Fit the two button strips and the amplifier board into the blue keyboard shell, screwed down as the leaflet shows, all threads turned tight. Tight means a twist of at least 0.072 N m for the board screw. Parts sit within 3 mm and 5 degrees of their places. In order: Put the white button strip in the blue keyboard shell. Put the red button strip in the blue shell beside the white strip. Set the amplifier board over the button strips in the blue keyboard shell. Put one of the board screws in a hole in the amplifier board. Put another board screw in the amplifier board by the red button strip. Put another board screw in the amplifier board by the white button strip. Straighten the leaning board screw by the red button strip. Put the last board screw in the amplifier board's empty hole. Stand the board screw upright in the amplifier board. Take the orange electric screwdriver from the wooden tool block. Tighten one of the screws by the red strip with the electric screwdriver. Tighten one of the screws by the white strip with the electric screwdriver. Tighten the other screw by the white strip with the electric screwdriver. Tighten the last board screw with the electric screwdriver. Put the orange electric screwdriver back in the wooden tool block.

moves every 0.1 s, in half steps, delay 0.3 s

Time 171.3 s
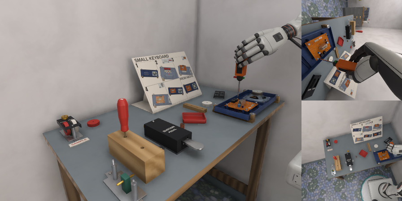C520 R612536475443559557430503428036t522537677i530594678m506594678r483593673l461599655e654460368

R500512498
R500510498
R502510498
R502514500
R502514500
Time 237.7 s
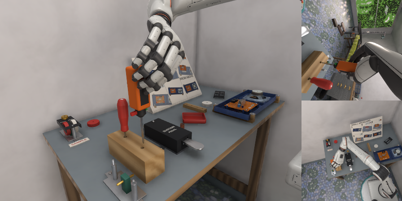C520 R495529360439568459556500417036t515535676i530591677m506594677r483593673l461599655e610473379

R502510500
R502510500
R504504499
hold
hold
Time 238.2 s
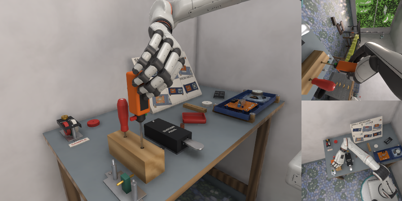C520 R495532360438566458556499417036t515535676i530591677m506594677r483593673l461599655e610473380

R504518499
R504540499
R504552499
R504548499
R504538501
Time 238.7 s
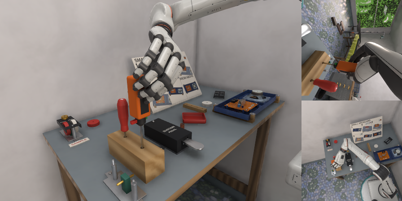C520 R495537360438566458556499417036t515535676i530591677m506594677r483593673l461599655e609474380

R504524501
R504508501
R504500499
hold
hold
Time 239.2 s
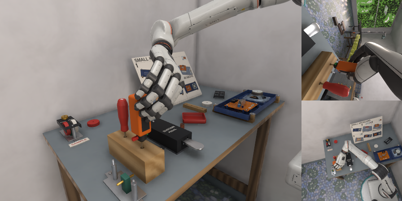C520 R495547360438566458556499417036t515535676i530591677m506594677r483593673l461599655e607475380

Rt501517496i500493498m500497499r500496499
Rt501500500i500499500m500499500r500499500
R504496501t500499500i500501500m500501500r500501500l500501500
R507494503t500499500i500502500m500502500r500502500l500502500
R516484510t500499500i500502500m500503500r500503500l500503500
R527472516t500498500i500503500m500503500r500503500l500504500
R536462523t502493500i500510500m500508500r501506499l500508500
R540456524t504489499i500515500m500513500r500514499l500512500
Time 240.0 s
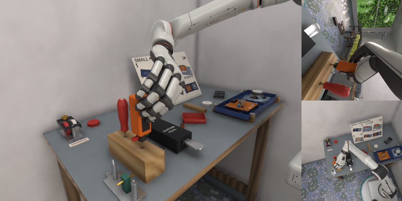C520 R495546360438566458556499417041t515532677i530593678m506596677r482595673l461600655e608474380

R542446526t504490500i500516501m500514501r500515500l500511500
R542438526t503494500i500510500r499511500l500508500
R542430526t502498500
R538432527
R533442521t501500500
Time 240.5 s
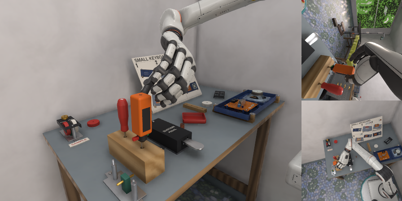C520 R505534367437565458555499417069t519521676i530610678m506611678r483611673l461614655e618469380

R524458515
R513478506
hold
hold
hold
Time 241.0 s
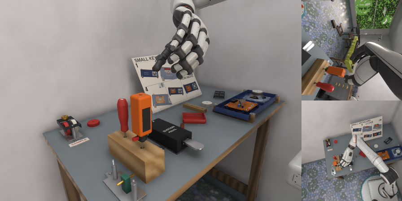C520 R513520372437566458555499417072t521520676i530613678m506613678r482614672l461617655e624467379

hold
hold
hold
hold
hold
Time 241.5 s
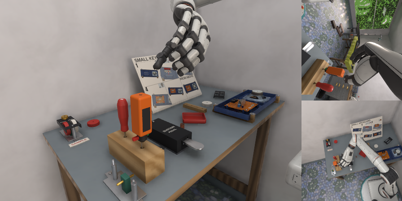C520 R513520372438566458556499417072t521520676i530613678m506613678r482614672l461617655e624467379

hold
hold
hold
hold
hold
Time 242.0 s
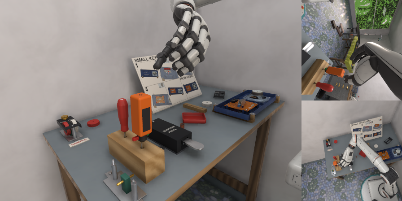C520 R513520372438566458556499417072t521520676i530613678m506613678r482614672l461617655e624467379

done
